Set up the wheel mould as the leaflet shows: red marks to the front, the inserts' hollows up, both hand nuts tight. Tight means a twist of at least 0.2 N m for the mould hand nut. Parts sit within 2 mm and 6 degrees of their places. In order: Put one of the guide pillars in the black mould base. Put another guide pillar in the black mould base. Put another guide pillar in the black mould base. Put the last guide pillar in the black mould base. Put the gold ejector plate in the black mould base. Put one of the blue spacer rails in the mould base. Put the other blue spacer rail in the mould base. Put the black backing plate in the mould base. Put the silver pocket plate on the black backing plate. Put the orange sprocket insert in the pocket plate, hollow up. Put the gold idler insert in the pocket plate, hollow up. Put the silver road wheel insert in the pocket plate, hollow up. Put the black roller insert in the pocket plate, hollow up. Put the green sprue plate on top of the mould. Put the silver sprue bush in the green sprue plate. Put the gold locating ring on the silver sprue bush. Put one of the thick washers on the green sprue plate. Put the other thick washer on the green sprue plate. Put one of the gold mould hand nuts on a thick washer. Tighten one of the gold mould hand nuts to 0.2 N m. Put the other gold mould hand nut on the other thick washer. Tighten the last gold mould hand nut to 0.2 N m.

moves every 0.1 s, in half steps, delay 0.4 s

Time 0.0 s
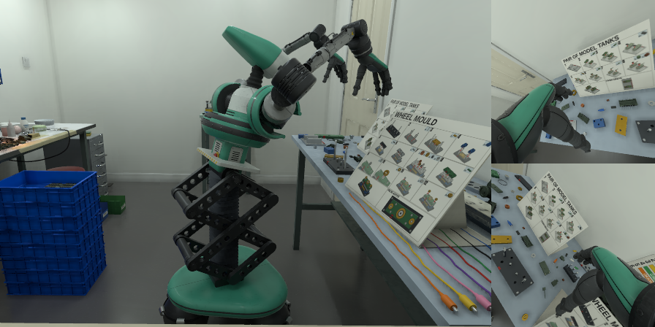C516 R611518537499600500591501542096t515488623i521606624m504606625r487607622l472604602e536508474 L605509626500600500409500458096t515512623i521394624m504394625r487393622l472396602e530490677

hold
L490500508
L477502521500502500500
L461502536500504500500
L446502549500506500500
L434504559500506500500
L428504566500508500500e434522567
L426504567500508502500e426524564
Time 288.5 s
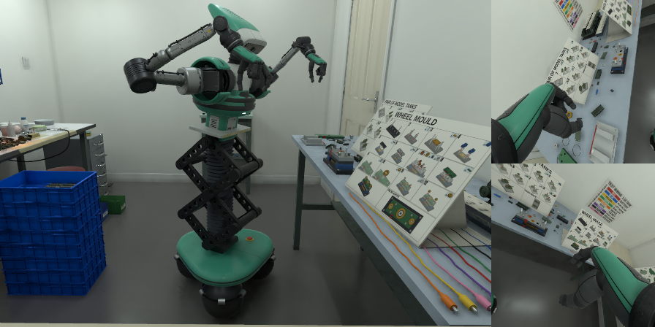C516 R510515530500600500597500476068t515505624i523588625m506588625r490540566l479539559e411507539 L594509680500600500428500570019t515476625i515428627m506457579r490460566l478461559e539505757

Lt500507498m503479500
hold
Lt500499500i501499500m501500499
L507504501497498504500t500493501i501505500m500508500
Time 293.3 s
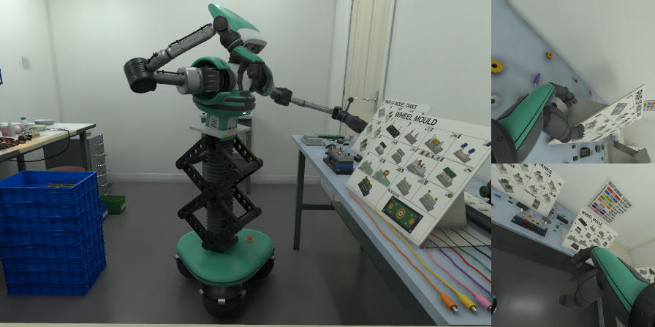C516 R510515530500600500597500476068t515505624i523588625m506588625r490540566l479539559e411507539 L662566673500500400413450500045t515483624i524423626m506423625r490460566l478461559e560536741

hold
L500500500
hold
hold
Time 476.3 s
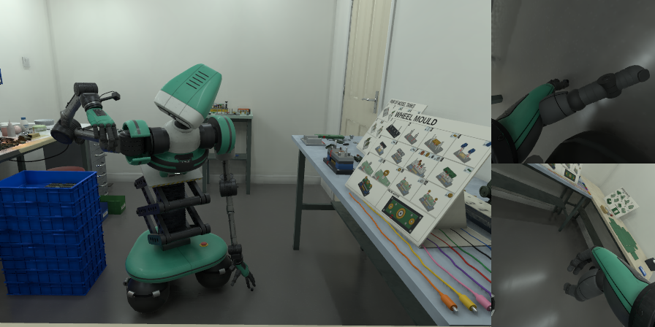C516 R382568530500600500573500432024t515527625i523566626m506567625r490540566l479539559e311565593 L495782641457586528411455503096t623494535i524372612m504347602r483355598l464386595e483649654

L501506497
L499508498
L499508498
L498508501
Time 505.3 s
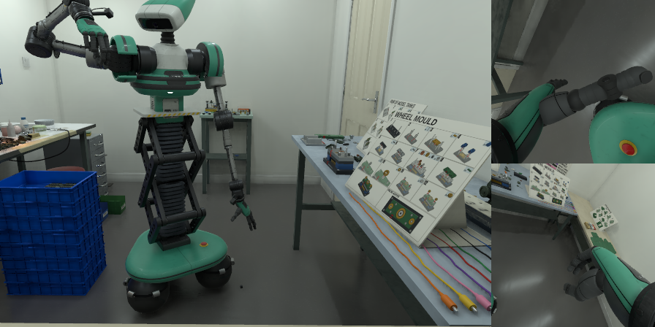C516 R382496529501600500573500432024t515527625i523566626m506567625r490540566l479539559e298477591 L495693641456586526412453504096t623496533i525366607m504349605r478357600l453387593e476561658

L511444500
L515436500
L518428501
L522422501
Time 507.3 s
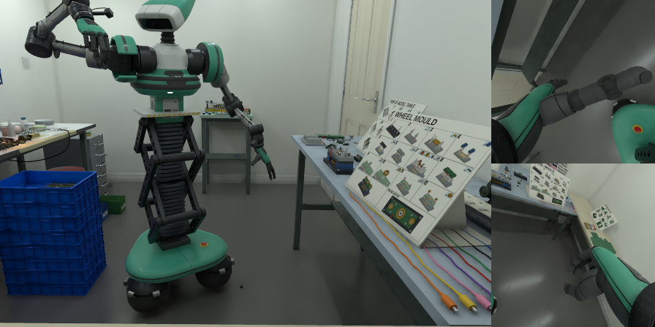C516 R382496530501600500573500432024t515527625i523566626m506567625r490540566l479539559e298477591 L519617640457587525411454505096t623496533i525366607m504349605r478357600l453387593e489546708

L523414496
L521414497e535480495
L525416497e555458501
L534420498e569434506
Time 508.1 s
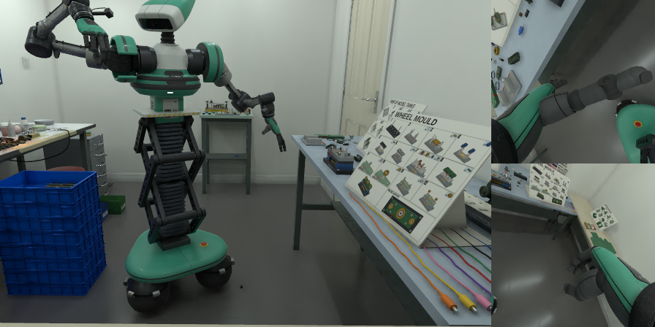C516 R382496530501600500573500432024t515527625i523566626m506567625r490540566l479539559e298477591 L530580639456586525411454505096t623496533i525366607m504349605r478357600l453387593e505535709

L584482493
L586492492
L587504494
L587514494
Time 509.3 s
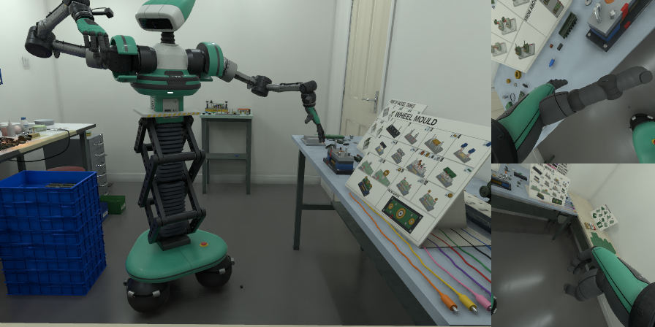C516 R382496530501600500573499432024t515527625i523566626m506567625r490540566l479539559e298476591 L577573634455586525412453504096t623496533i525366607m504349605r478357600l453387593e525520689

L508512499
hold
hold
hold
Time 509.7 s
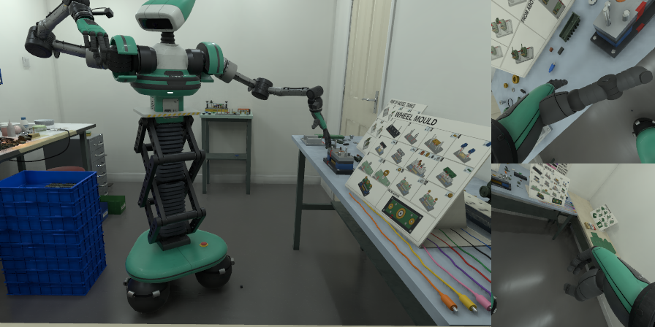C516 R382496530501600500573500432024t515527625i523566626m506567625r490540566l479539559e298476591 L584578634455586525412453504096t623496533i525366607m504349605r478357600l453387593e525522684

L496494500
L489488500
L481480502
L475476503
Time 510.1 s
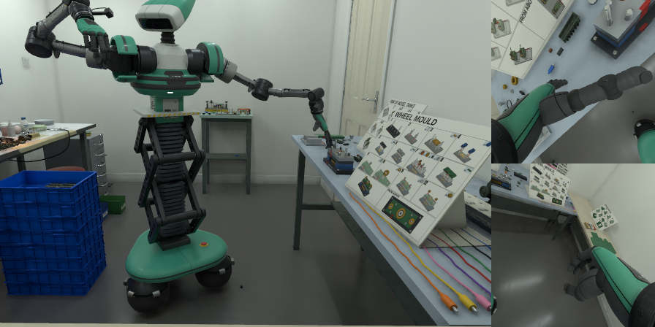C516 R382496530501600500573500432024t515527625i523566626m506567625r490540566l479539559e298476591 L584579634456586526412453504096t623496533i525366607m504349605r478357600l453387593e525522684

L469474503
L458474504
L447472504
L439474505
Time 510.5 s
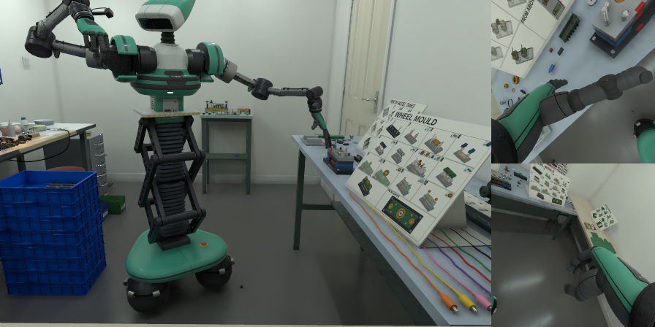C516 R382496530500600500573500432024t515527625i523566626m506567625r490540566l479539559e298476591 L581576634456586526411454504096t623496533i525366607m504349605r478357600l453387593e525521688

L428476506
L420480507
L414488508
L413496506
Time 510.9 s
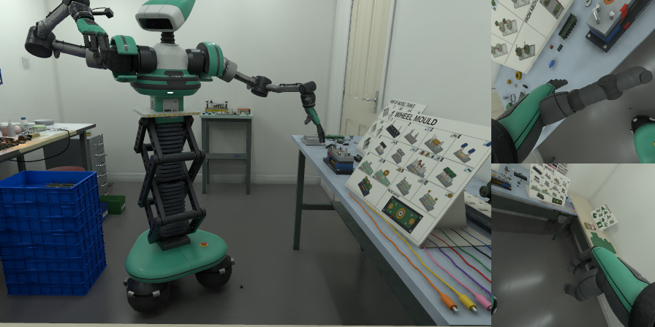C516 R382496530500600500573500432024t515527625i523566626m506567625r490540566l479539559e298476591 L571571635457586526411454505096t623496533i525366607m504349605r478357600l453387593e524517696

L413508506
L416520507
L423534508
L431546507
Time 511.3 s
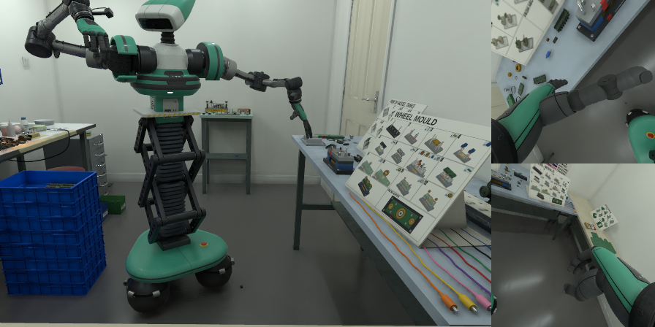C516 R382496530501600500573500432024t515527625i523566626m506567625r490540566l479539559e298476591 L554567636457586526411454505096t623496533i525366607m504349605r478357600l453387593e521513706

L443562504
L456574504500500500500
L469580503
L477584504
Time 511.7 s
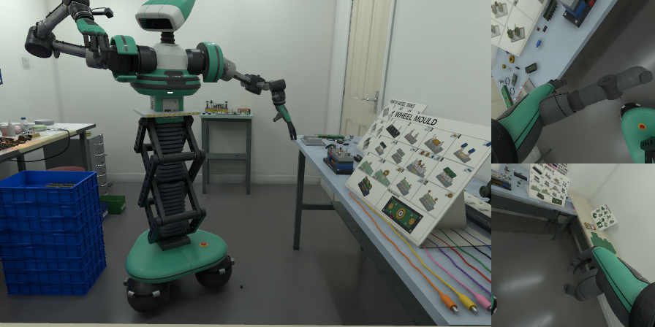C516 R382496530501600500573500432024t515527625i523566626m506567625r490540566l479539559e298477591 L536573638456586525411454505096t623496533i525366607m504349605r478357600l453387593e515519711

L479586503
L478586501
L475584503
L473582503
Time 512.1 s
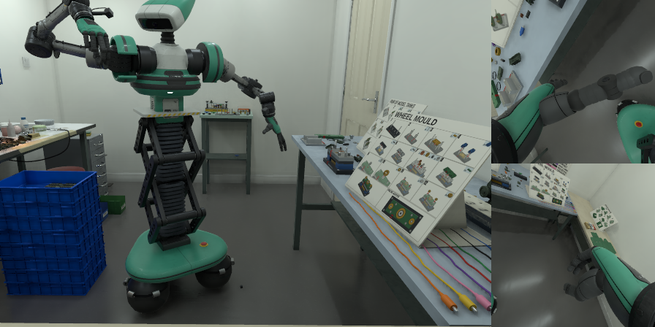C516 R382496530501600500573500432024t515527625i523566626m506567625r490540566l479539559e298476591 L527589639456586525412453505096t623496533i525366607m504349605r478357600l453387593e511524711

L470582502
L470582501
L468582501
L468582501
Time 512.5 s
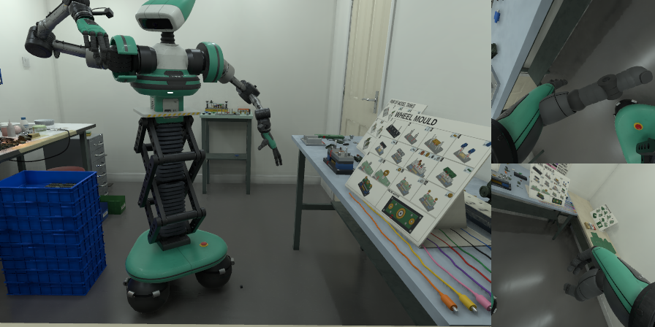C516 R382496530501600500573500432024t515527625i523566626m506567625r490540566l479539559e298476591 L522607640455586525412453505096t623496533i525366607m504349605r478357600l453387593e507531710

L466580502
L466580502
L468580501501500497500
L466580502
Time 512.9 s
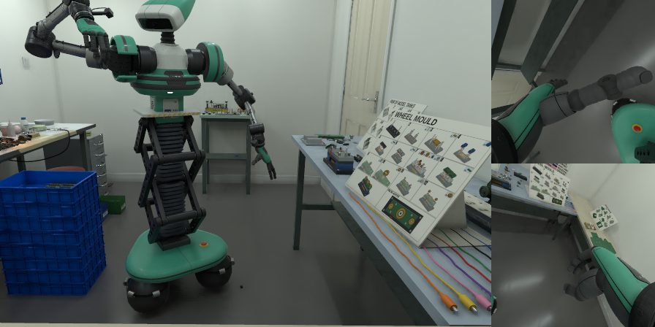C516 R382496530501600500573499432024t515527625i523566626m506567625r490540566l479539559e298476591 L516625640455586525412453505096t623496533i525366607m504349605r478357600l453387593e500540707

L468580501
L468580501
L470580501e476528465
L470582501
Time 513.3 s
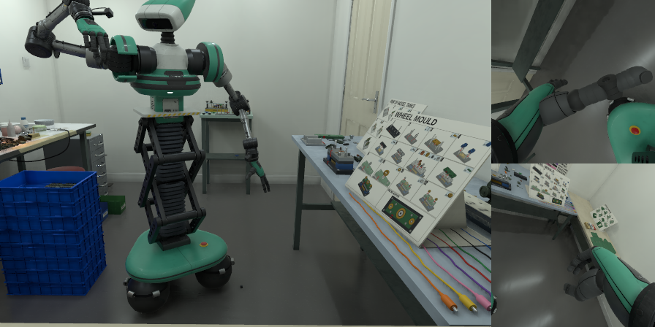C516 R382496530501600500573499432024t515527625i523566626m506567625r490540566l479539559e298476591 L509643640456586526412453504096t623496533i525366607m504349605r478357600l453387593e493548702

L474582501
L476580500
L480576500
L485570500
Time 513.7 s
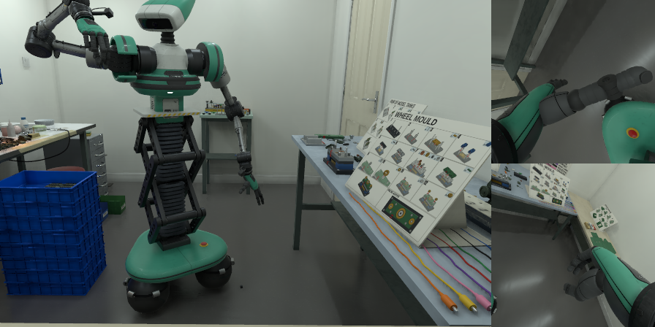C516 R382496530501600500573499432024t515527625i523566626m506567625r490540566l479539559e298477591 L502661641456586526412453504096t623496533i525366607m504349605r478357600l453387593e487555693

L487560501
L491552500
L493542499
L496532500
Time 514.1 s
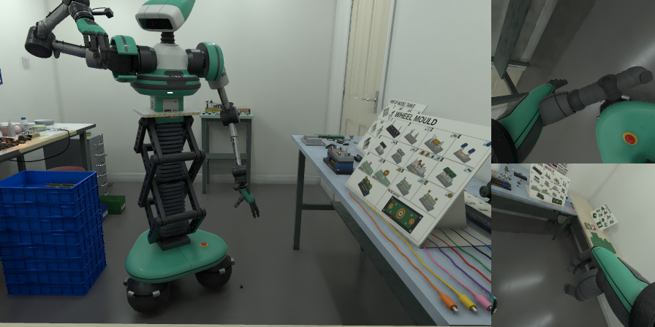C516 R382496530501600500573499432024t515527625i523566626m506567625r490540566l479539559e298477591 L497678641456586525412453504096t623496533i525366607m504349605r478357600l453387593e481560681

L498518501500500500500
hold
L501500502
hold
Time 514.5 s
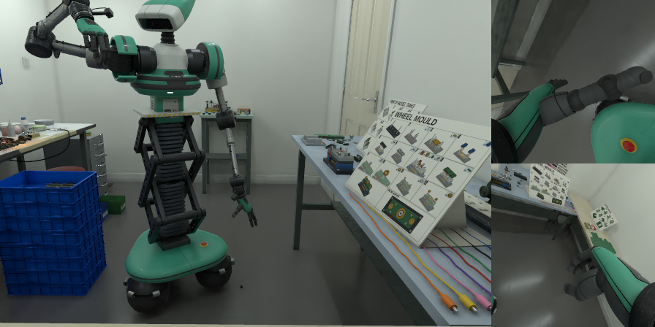C516 R382496530501600500573499432024t515527625i523566626m506567625r490540566l479539559e298477591 L495689641456586525412453504096t623496533i525366607m504349605r478357600l453387593e478562666

hold
L500500500
B496500496
B483502484
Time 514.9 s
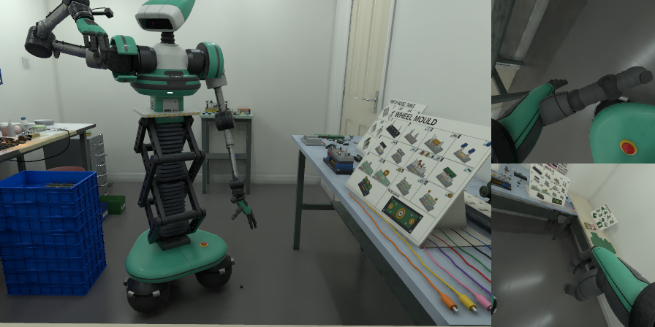C516 R382496530501600500573500432024t515527625i523566626m506567625r490540566l479539559e298477591 L495691641456586525412453504096t623496533i525366607m504349605r478357600l453387593e478562664

B468505469
B458506460
B457506458
B463505465
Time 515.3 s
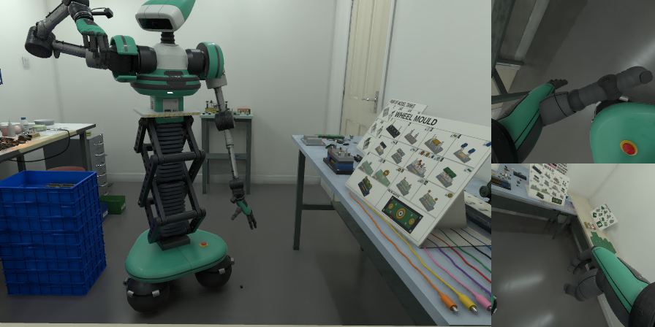C516 R379497531500600501572500431024t515527625i523566626m506567625r490540566l479539559e296477596 L494691641456586527412453506096t623496533i525366607m504349605r478357600l453387593e477562665

B478503479
hold
hold
hold
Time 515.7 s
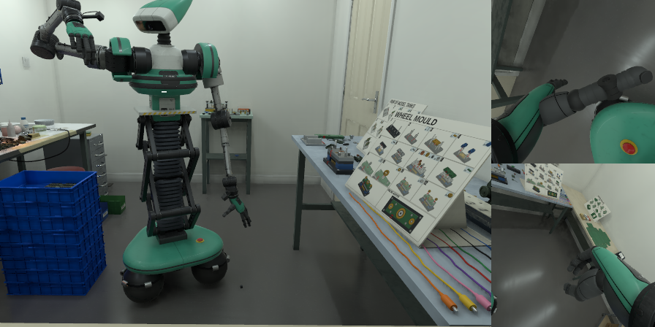C516 R358495555501600499564499423024t515527625i523566626m506567625r490540566l479539559e284477625 L485690649460586530413454517096t623496533i525366607m504349605r478357600l453387593e471561674

hold
hold
hold
hold
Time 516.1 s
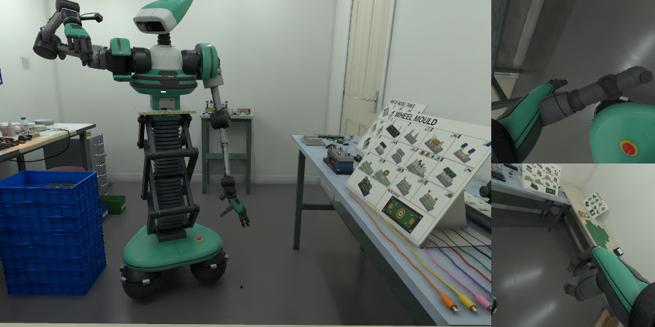C516 R358496554500600500563500422024t515527625i523566626m506567625r490540566l479539559e283477628 L485691648460586532413453517096t623496533i525366607m504349605r478357600l453387593e471562674

hold
hold
hold
Lt500492508i500499499m500499499r500498497l500499499
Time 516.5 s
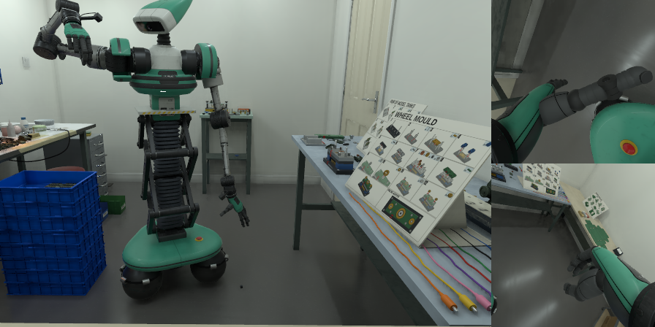C516 R357496556501600500563499422024t515527625i523566626m506567625r490540566l479539559e283477629 L485691649460586531413453517096t623496533i525366607m504349605r478357600l453387593e471562675

Lt491463533i504494494m500497497r500497496l499495496
Lt466434550i507491490m501495495r499496495l498491491
Lt449428543i508493492m501495495
Lt457450521i505494492m501496496r499496495l499494493
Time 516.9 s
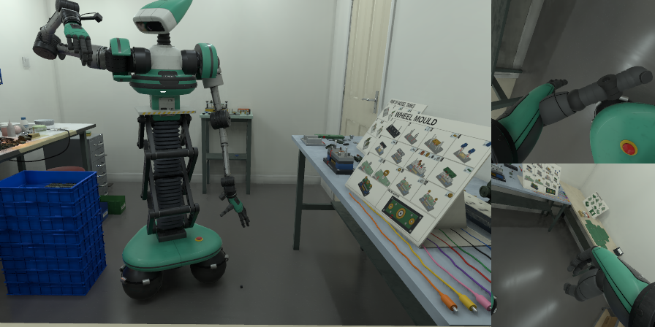C516 R357496556501600500563499422024t515527625i523566626m506567625r490540566l479539559e283477629 L485691649460586531413453517096t623495535i525366607m504349604r478357600l453387593e471562675

Lt476477505i503496494r500498497
Lt488491500
Lt494496500
hold
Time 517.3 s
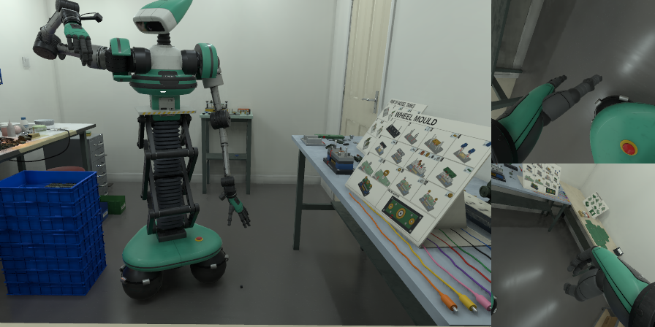C516 R357496556500600500563500422024t515527625i523566626m506567625r490540566l479539559e283477629 L485691649460586531413453517057t581422587i533357597m505343598r477353595l451378584e471562675

Lt518514497m499505506r505497497
Lt518514498
Lt517514497m499503504
Lt516516495
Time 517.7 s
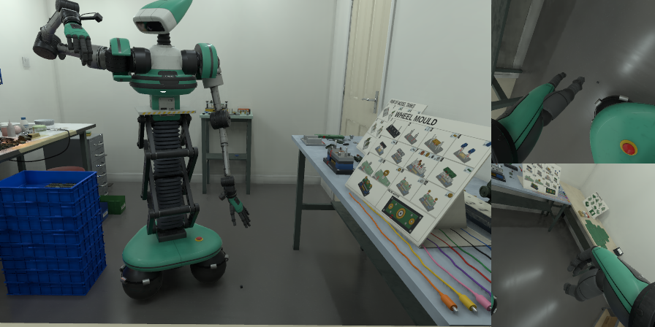C516 R357496556501600500563500422024t515527625i523566626m506567625r490540566l479539559e283477629 L485691649460586531413453517049t570413586i535354593m505344599r477354596l451376582e471562675

Lt514515494
Lt514516493
Lt512516491m500501500
Lt511518492
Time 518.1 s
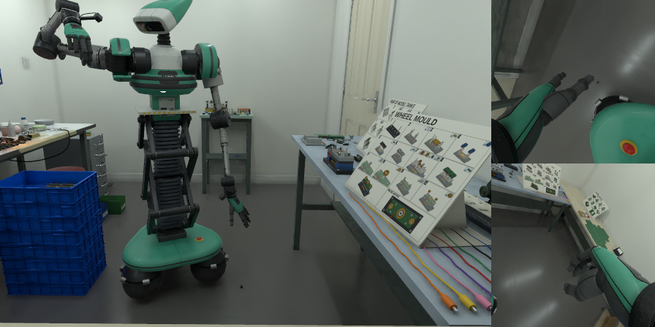C516 R357496556501600500563500422024t515527625i523566626m506567625r490540566l479539559e283477629 L485691649460586531413453517063t590429583i535354593m504349605r482352594l451376582e471562675

Lt510518493m500500499
Lt508519493m500497497
Lt507519492m500497497
Lt506514489m500497497
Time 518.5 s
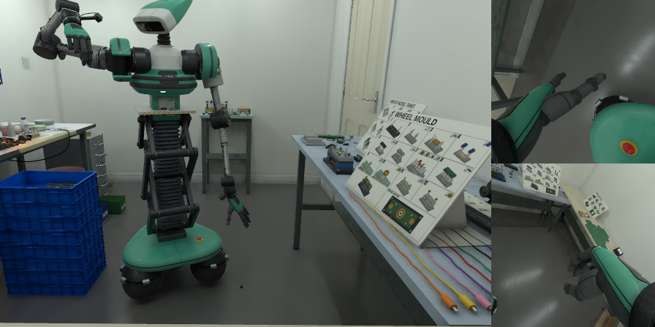C516 R357496556501600500563500422024t515527625i523566626m506567625r490540566l479539559e283477629 L485691649460586531413453517082t607449573i535354593m504351607r482352594l451376582e471562675

Lt504512491
R500502500 L500502500t504513489
R500508500e501504502 L498508501t503516489e498508501
R500518500e502512503 L498516501t502518489e498520508
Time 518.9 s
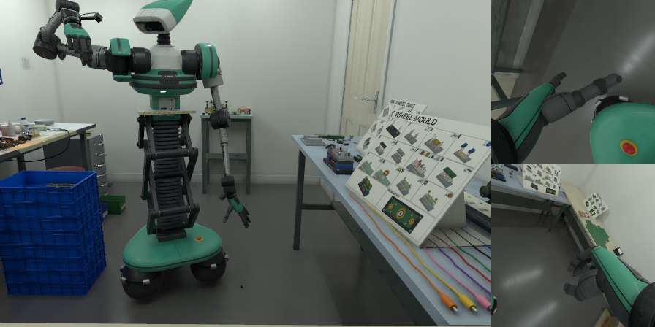C516 R357496556501600500563500422024t515527625i523566626m506567625r490540566l479539559e283477629 L485691649460586531413453517096t617472564i535354593m504349605r482352594l451376582e471562675

R502526499e504522502 L499526503t501517486e499532510
R502532499e504530502 L498534501t501510488e499538510
R501540497e505534504 L499542503t501503489e499544503
R499548498e504534507 L498548501501500502500t501500490e497544488
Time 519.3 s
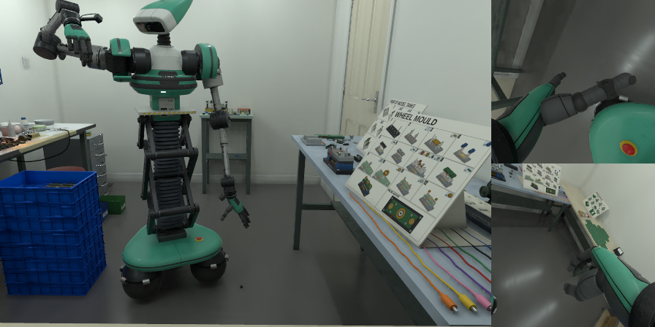C516 R357498556500600500563500422024t515527625i523566626m506567625r490540566l479539559e283478629 L485693649460586531413453517096t621489551i535354593m504348605r482352594l451376582e471563675

R500552500e505536508 L498552501e497544476
R500546500503500501500e506536506 L498546501e500546496
R502538499e506538501 L501540502e503546515
R500536500500500500500e507540503 L501540502e502546515
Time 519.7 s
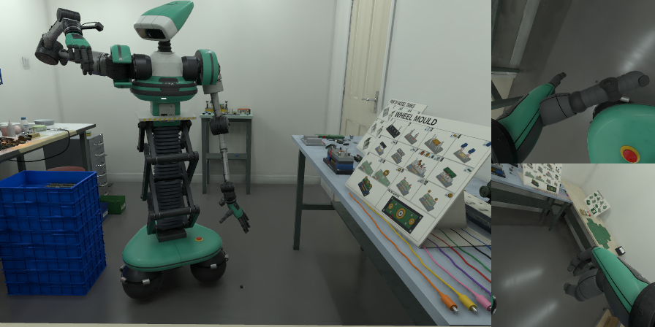C516 R357507555500600500563500422024t515527625i523566626m506567625r490540566l479539559e284484630 L485702650459586532413453517096t623496537i535354593m504348605r482352594l451376582e470572674

R500540500e506540506 L500542500e502546511
R502544499e508542505 L498542501e501546509
R502542499e507542503 L498540501e500546512
R500538500e507542503 L500538500e501546516
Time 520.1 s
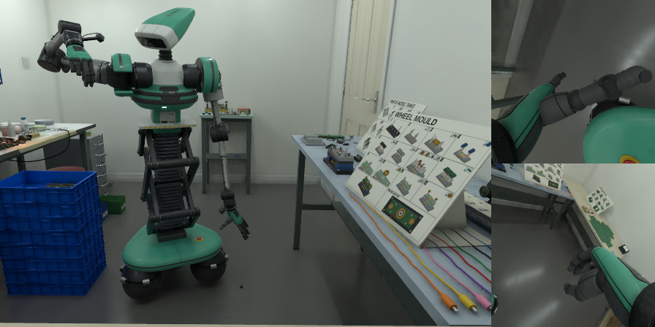C516 R357517555500600501563500422024t515527625i523566626m506567625r490540566l479539559e285493631 L485711650459586532414453517096t623496533i535354593m504348605r482352594l451376582e470582674

R498536501e508542502 L501538502e502546518
R500540500e508544502 L498542501e501546509
R502542499e508544502 L498542501e500546507
R500540500e508546502 L500540500502500499500e500546512
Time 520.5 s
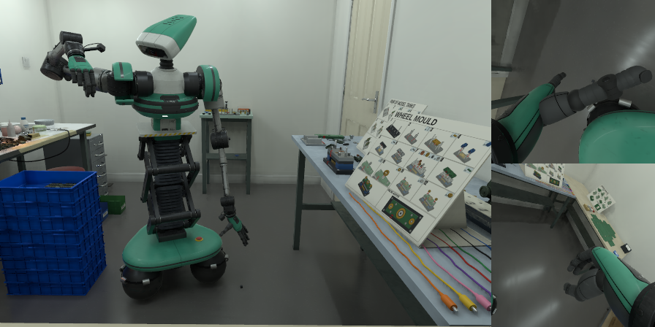C516 R357526555500600501563500422024t515527625i523566626m506567625r490540566l479539559e286502632 L484720650459586532414453517096t623496533i535354593m504348605r482352594l451376582e471592677

R500540500e510548501 L501540502e500548512
R500540500e509550499 L500540500e500548512
R500538500e509550499 L500540500e501546513
R500542500e510550501 L499542503e500546512
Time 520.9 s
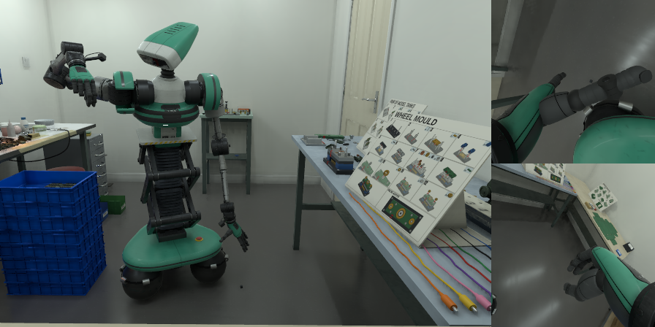C516 R357535555500600501563500422024t515527625i523566626m506567625r490540566l479539559e288512633 L484729651460586532413453517096t623496533i535354593m504348605r482352594l451376582e471602679

R500544500503500501500e510552501 L498542501e498548508
R500540500e511554498 L499540498e498546511
R500540500500500500500e511556498 L499542498e498548508
R500542500e510558501 L501542502e498548508
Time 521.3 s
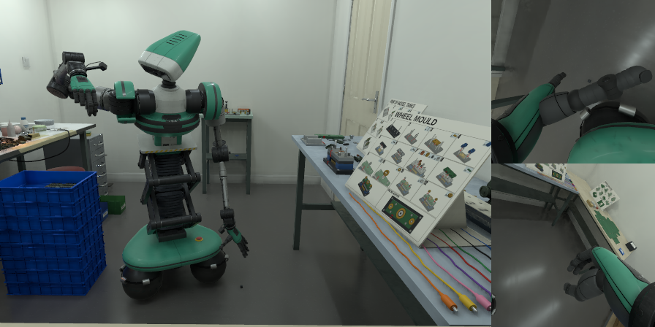C516 R357544555500600500563500422024t515527625i523566626m506567625r490540566l479539559e290523634 L484738651460586533413453517096t623496533i535354593m504348605r482352594l451376582e471612681

R500540500e511558498 L500538500e498546511
R498538501e509558496 L500538500e498546511
R499540503e509560496 L502542499498500501500e497546507
R500540500e511560495 L499542498e494546506
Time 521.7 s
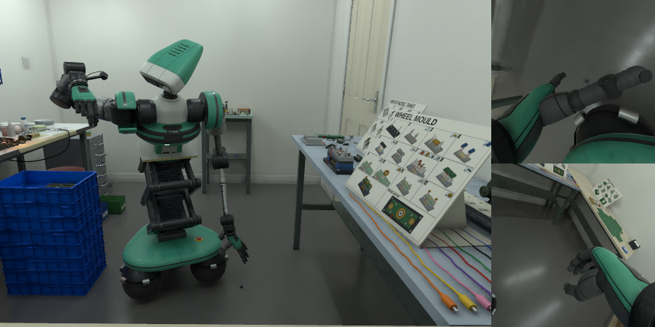C516 R357553555500600501563501422024t515527625i523566626m506567625r490540566l479539559e292535634 L484747651460586533413453517096t623496533i535354593m504348605r482352594l451376582e470622683

R500538500e510562494 L500538496e494546509
R499534503500500500500e511564491 L501534497e492546510
R499528503e511562491 L502530496e491542513
R499520503e508552490 L502524496e491536513
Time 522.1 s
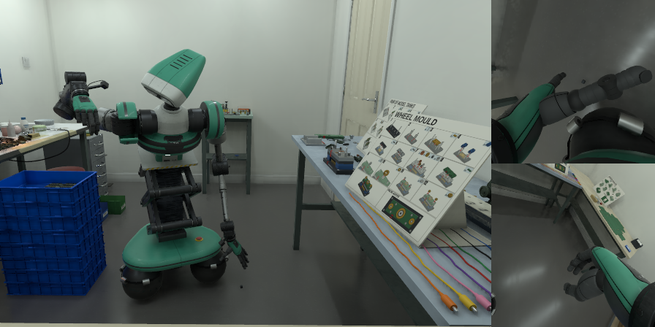C516 R357561555500600501563500422024t515527625i523566626m506567625r490540566l479539559e295548633 L484756650459586532414453517096t623496533i535354593m504348605r482352594l451376582e470632685

R499512503500500500500e504536491 L502514496e490522506
R498504504e498520494 L500506496497500499500e488508500
L501502497
R500502500500500500500
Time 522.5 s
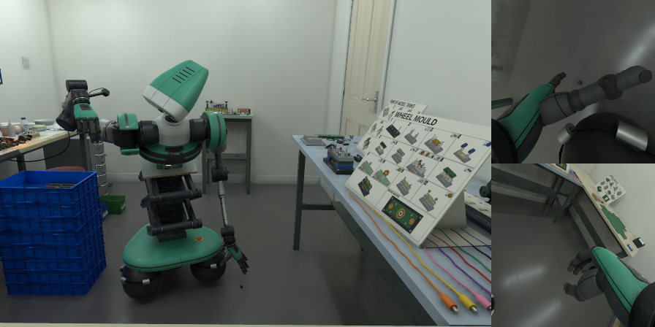C516 R357568555500600500563500422024t515527625i523566626m506567625r490540566l479539559e297561632 L485762650460586532413453517096t623496533i535354593m504348605r482352594l451376582e468641688

hold
hold
Lm500497497
L500500500m500498498
